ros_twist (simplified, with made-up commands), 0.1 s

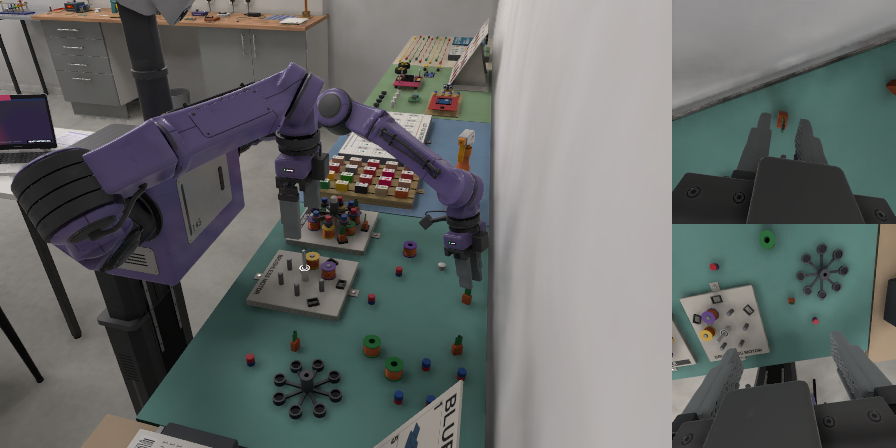R 390 -130 308, 0 0 -100, 0 -100 0, 94. L 695 83 69, 24 -14 -96, -50 -87 0, 28. Base. Camera 638 -798 732, -23 82 -53, 96 27 -1

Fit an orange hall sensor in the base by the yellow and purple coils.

right_twist: {linear: {x: 0.000, y: 0.000, z: 0.000}, angular: {x: 0.00, y: 0.00, z: 0.00}}
right_gripper: {position: 0.094}
left_twist: {linear: {x: -0.008, y: 0.001, z: -0.076}, angular: {x: 0.00, y: 0.00, z: 0.00}}
left_gripper: {position: 0.028}
cmd_vel: {linear: {x: 0.000, y: 0.000}, angular: {z: 0.00}}
